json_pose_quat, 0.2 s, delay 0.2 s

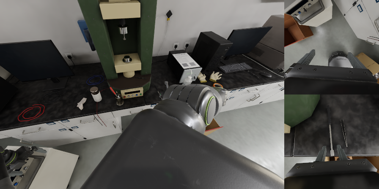R 246 -662 50, 34 -31 -89, -66 -75 1, 36. L 641 234 123, 0 0 -100, 0 -100 0, 110. Camera 96 -67 786, 35 -53 -78, -84 -55 0
{"right": {"position": [0.246, -0.662, 0.050], "rotation": [0.087, 0.909, -0.342, 0.222], "gripper": 0.036}, "left": {"position": [0.641, 0.234, 0.123], "rotation": [0.001, -1.000, 0.000, 0.001], "gripper": 0.110}}

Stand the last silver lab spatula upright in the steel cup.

{"right": {"position": [0.248, -0.664, 0.041]}, "left": {"position": [0.641, 0.234, 0.122], "rotation": [0.001, -1.000, 0.000, 0.000]}}
